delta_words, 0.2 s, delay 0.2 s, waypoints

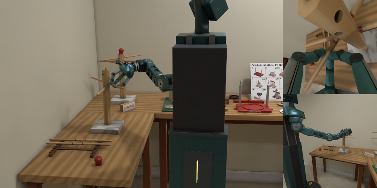R -177 484 1961, -71 64 -31, 50 76 41, 6, tips 0 -18 153, 6 4 147, -7 4 149. Base. Camera 778, -1 27 96, 100 3 0

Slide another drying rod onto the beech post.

R left 2 away 3 tipaway 0 close 6t500517491i491495494m511493493 B500500500
